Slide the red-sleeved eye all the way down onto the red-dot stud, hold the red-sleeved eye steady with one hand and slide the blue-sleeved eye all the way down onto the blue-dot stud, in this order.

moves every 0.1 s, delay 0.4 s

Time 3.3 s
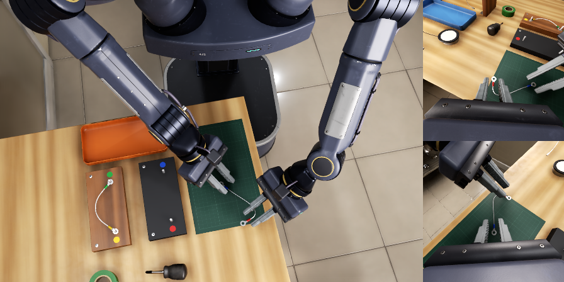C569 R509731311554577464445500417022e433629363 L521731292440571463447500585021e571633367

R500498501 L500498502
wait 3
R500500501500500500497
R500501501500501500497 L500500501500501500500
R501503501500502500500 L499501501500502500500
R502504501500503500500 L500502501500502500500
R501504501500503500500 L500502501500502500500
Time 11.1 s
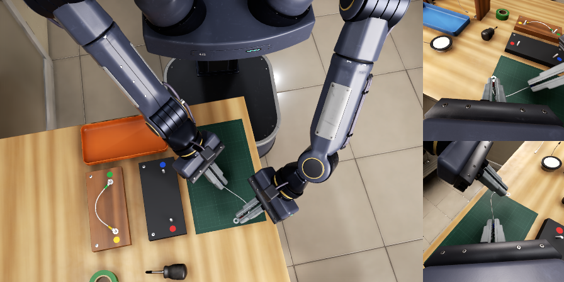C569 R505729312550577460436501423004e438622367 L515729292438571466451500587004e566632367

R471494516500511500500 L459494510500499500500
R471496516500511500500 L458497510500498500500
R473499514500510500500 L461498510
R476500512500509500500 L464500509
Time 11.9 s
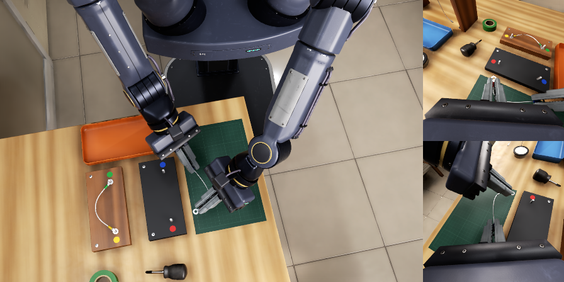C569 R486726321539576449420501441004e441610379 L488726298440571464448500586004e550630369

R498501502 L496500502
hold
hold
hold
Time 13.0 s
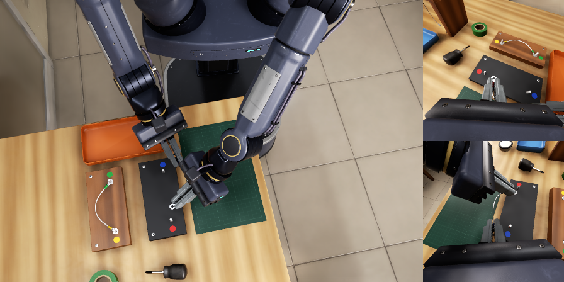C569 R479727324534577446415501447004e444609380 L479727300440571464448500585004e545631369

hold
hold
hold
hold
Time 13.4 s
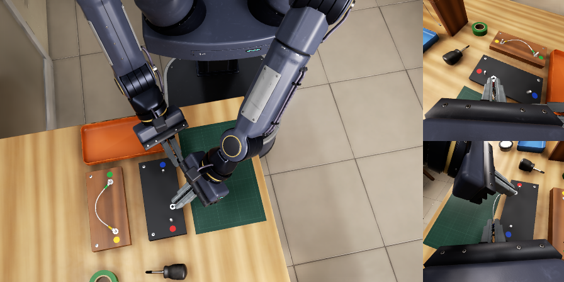C569 R480727324534577446415501447004e444609380 L479727300440571463448500585004e546631369

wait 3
R497500497 L500499497
R494500492 L500499493
R489500487 L499499489
R486499484 L498499486
R488499486 L498499488
R492499490 L499499491
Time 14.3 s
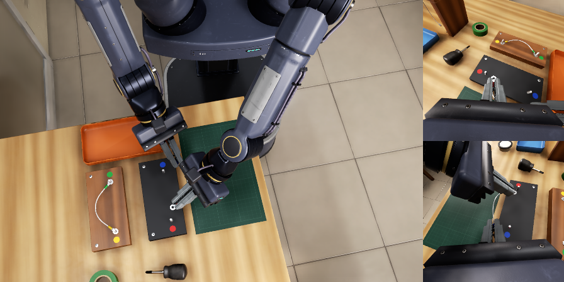C569 R478727323534577446415501447004e442609380 L479727298440571464448500585004e544631369

R496499496
R499499499
hold
hold
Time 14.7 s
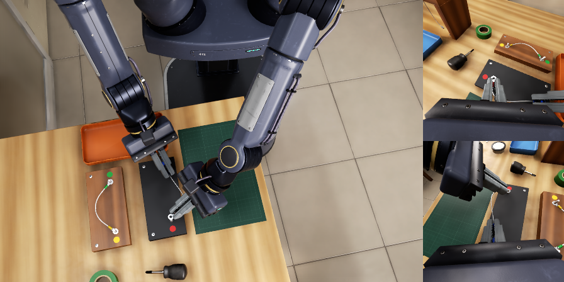C569 R473727316534577446415501447004e436612379 L478727293440571464448500585004e541634368

L501499500
hold
hold
hold
hold
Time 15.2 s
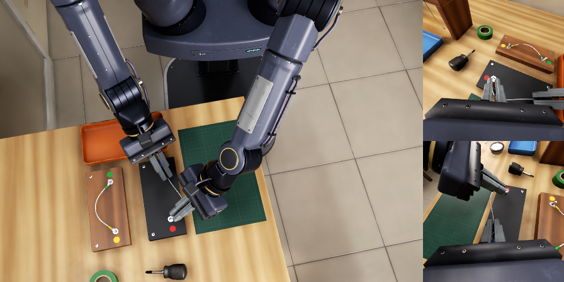C569 R473727316534577446415501447004e435612379 L478727292440571464448500585004e541635367

L501500501
hold
L501501501
hold
L501501501
hold
L501501501
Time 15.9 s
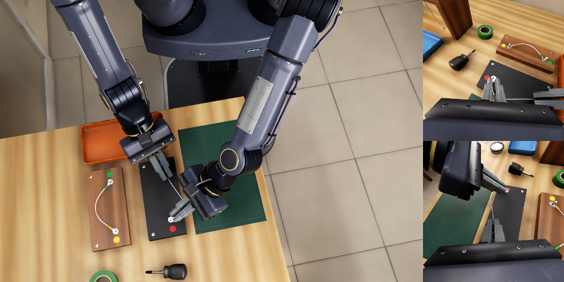C569 R473727316534577446415501447004e435612379 L478727292440571464448500585004e541635367

L501502501
L501499501
hold
hold
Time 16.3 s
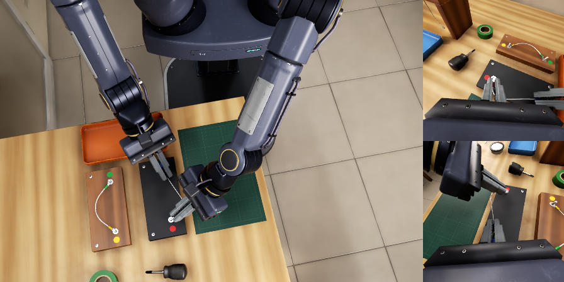C569 R473727316534577446415501447004e435612379 L478728292440571464448500585004e541635367

hold
hold
hold
hold
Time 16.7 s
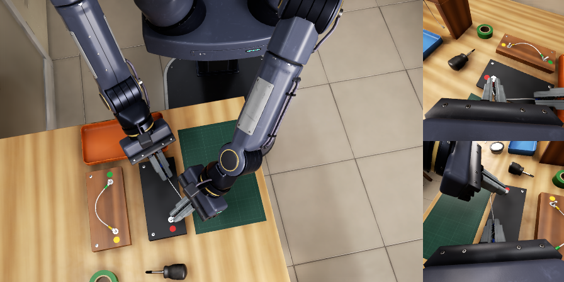C569 R473727316534577446415501447004e435612379 L478728292440571464448500585004e541635367

hold
L501500500
L501502501499499500500
L501504501
L501505500
L501505500
L501504501
L501497501
hold
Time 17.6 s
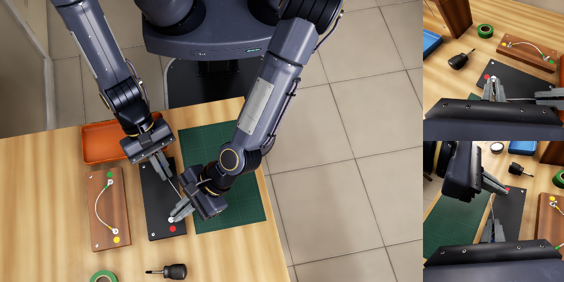C569 R473727316534577446415501447004e435612379 L478729292440571463447500585004e542636366

hold
hold
hold
hold
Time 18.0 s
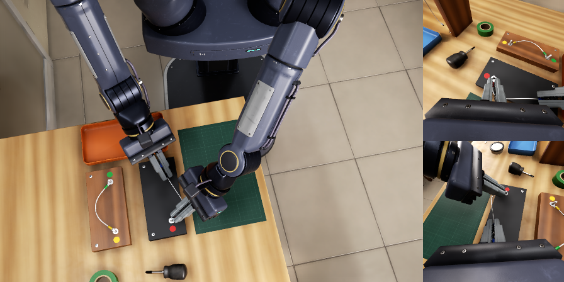C569 R473727316534577446415501447004e435612379 L478730292440571463447500585004e542636366

L501500500
L501502500
L501503501
L501503501500500500500
L501502501
L501501501
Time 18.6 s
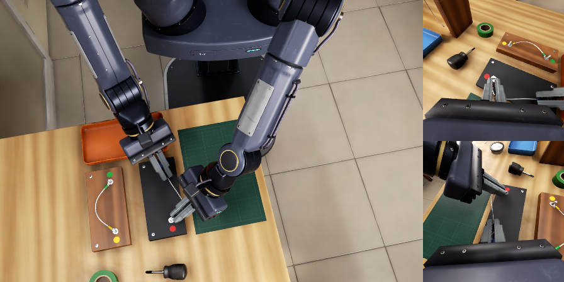C569 R473727316534577446415501447004e435612379 L478730292440571463447500585004e542637366

L501501501
L501502501
hold
L501499501
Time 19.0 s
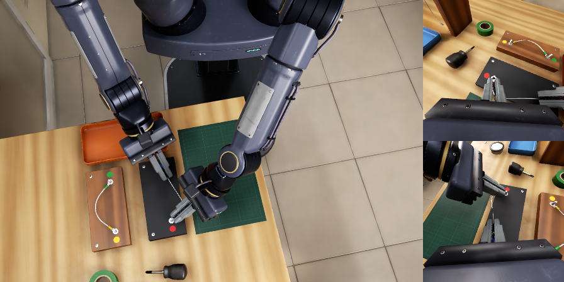C569 R473727316534577446415501447004e435612379 L478731292440571463448500585004e542637366

hold
hold
hold
hold
hold
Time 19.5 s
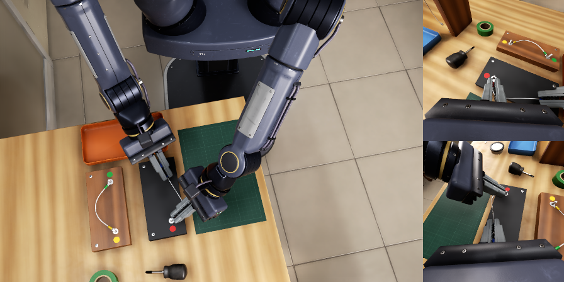C569 R473727316534577446415501447004e435612379 L478731292440571463448500585004e542637366

hold
R501501501
hold
R501501501
R501501501
hold
R501500501
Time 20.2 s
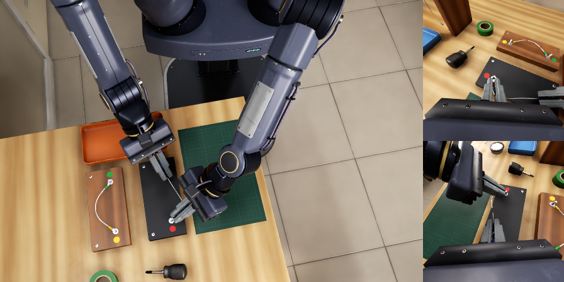C569 R473728316534577446415501447004e435613379 L478731292440571463448500585004e542637366

R501500501
R501501501
R501503501
R501505501
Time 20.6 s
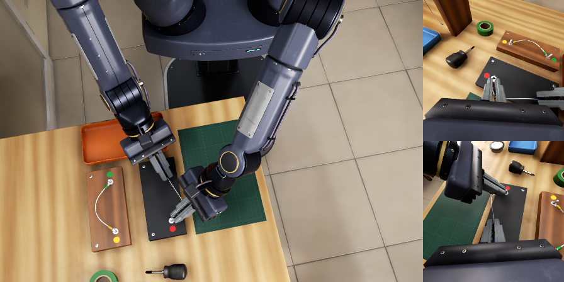C569 R473728316534577446415501447004e436613378 L478731292440571463448500585004e542637366

R500505501
R500504501
R501503501
R501502501
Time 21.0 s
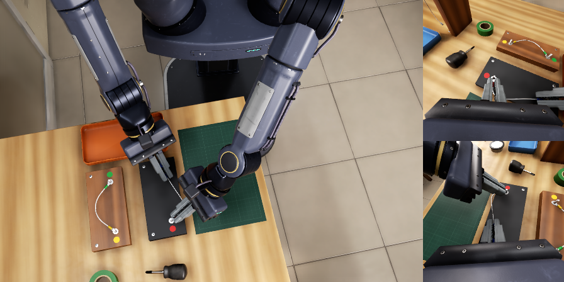C569 R473729316534577446415501447004e436614377 L478731292440571463448500585004e542637366

R501501501
R501499501
hold
hold
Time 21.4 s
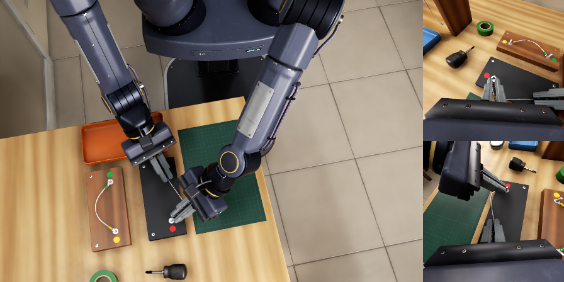C569 R473731316534577446415501447004e437615375 L478731292440571463448500585004e542637366

hold
hold
hold
R500499501500500500528 L501499501500500500528
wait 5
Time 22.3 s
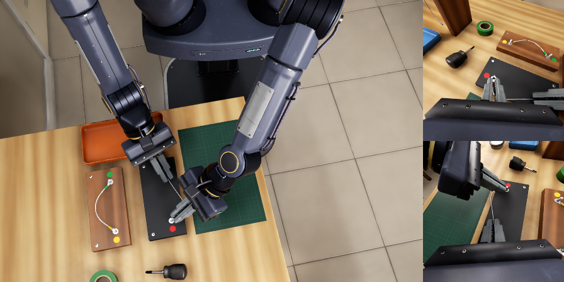C569 R473731316534577446415501447007e437615375 L478731292440571463448500585004e542637366

hold
hold
R501499501
hold
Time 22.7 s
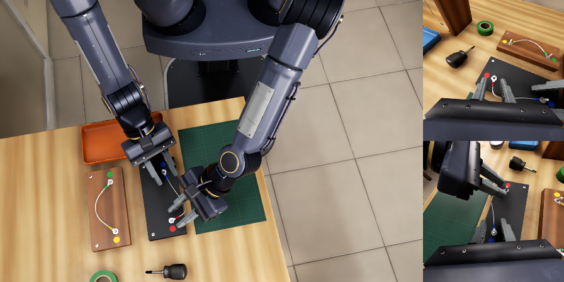C569 R473731316534577446415501447032e437615375 L478731292440571463448500585032e542637366

hold
R501497501 L501497501
R500495502 L501494501
R499490504 L504489502
R497485507 L507485503
R493479514 L512479504
R489475520 L518475506
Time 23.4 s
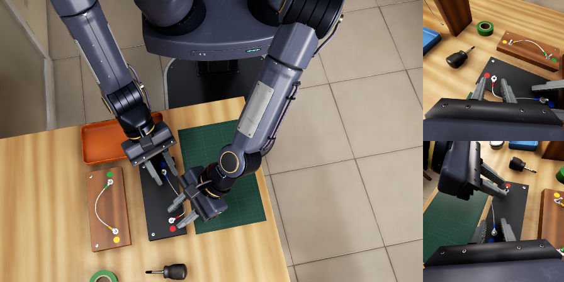C569 R473731316534577446415501447032e437614376 L478730292440571463448500585032e542637366

R487474525 L523473507
R487474527 L525474508
R488478523 L521478506
R491484516 L515484505
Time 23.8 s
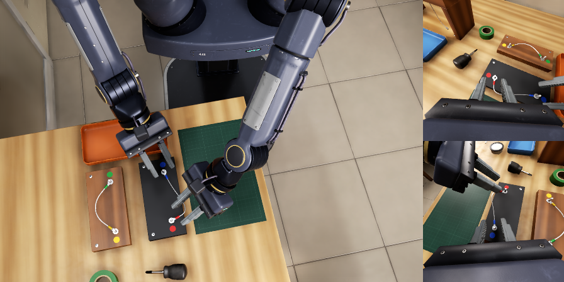C569 R469722322534577446415501447032e431609387 L483722294440571463447500585032e545630370

R495492509 L509492503
Re497500504
hold
hold
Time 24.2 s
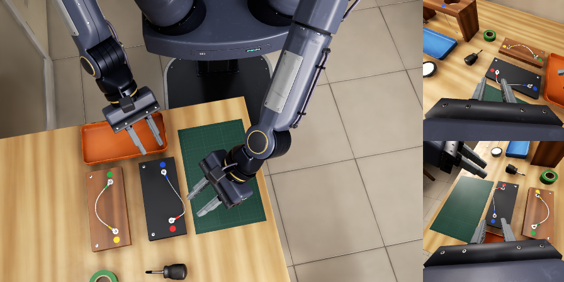C569 R464713331534577445415500447032e421605404 L492713296440571463447500585032e550622374

R501499501
hold
hold
hold
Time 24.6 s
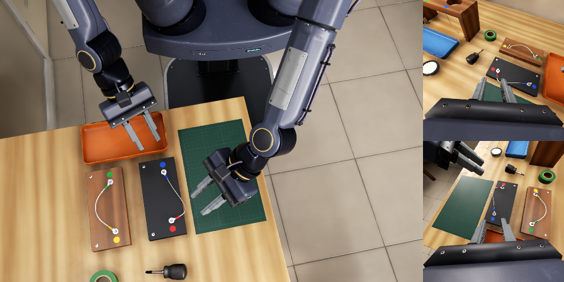C569 R464713331534577446415501447032e421605405 L492713296440571463448500585032e551622375

hold
hold
hold
hold
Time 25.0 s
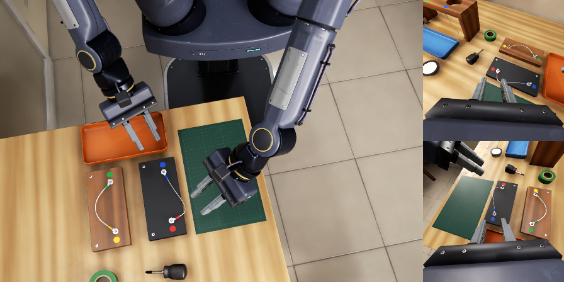C569 R464713331534577446415501447032e421605405 L492713296440571463448500585032e551622375

hold
hold
hold
hold
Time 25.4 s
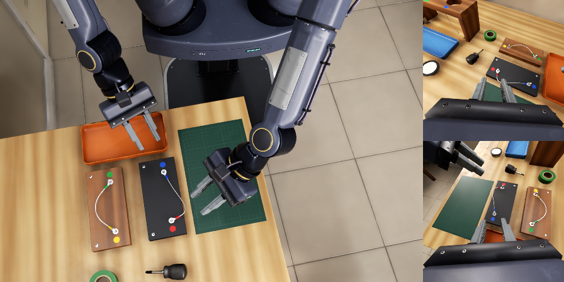C569 R464713331534577446415501447032e421605405 L492713296440571463448500585032e551622375

done
